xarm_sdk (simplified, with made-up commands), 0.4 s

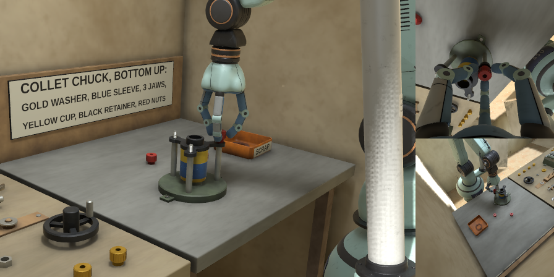R 310 61 127, 0 0 -100, -100 6 0, 30, tips 0 -23 147, 20 11 147, -20 12 147. Base. Camera -313 936 434, 57 -77 -29, -79 -61 6
arm.set_servo_cartesian([310.0, 60.7, 126.6, 179.9, 0.2, -93.4])
arm.set_gripper_position(178)
arm.move_thumb(0.0, -22.7, 146.7)
arm.move_index(19.6, 11.0, 146.6)
arm.move_middle(-20.3, 11.8, 146.9)
base.move(0.0, 0.0, 0.0)

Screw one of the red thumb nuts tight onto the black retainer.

arm.set_servo_cartesian([309.9, 60.8, 126.7, 179.8, 0.1, -91.5])
arm.set_gripper_position(144)
arm.move_thumb(0.0, -17.7, 146.7)
arm.move_index(15.6, 9.0, 146.6)
arm.move_middle(-15.3, 8.8, 146.9)
base.move(-0.1, 0.0, 0.0)
